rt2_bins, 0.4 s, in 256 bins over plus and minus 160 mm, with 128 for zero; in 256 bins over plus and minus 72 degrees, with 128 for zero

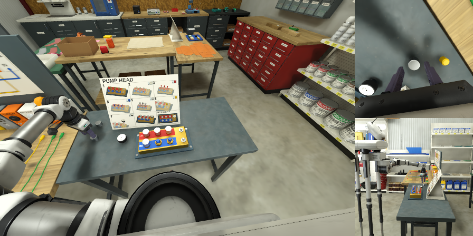R 651 423 61, 1 0 -100, 45 89 1, 50. Base. Head -7 50. Camera 247 -10 606, 64 -8 -76, -12 -99 0

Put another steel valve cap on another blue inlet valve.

0 131 126 121 128 128 128 138 128 128 128 128 128
